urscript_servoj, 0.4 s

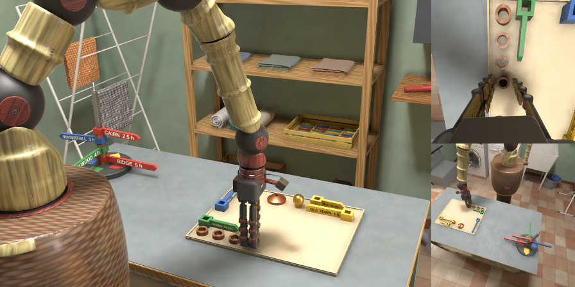R joints 51 36 43 82 0 19 -128, 371 -413 858, -1 1 -100, 98 -21 -1, 45. Torso joints 402. Base. Camera -784 -541 1619, 90 17 -39, 17 -99 -4
servoj([0.8825, 0.6283, 0.7551, 1.4265, -0.0036, 0.3358, -2.2351])
rq_move(168)
set_torso([0.402])
set_base([0.000, 0.000, 0.0000])

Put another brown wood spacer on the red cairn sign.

servoj([0.8820, 0.6391, 0.7595, 1.4204, -0.0043, 0.3244, -2.2338])
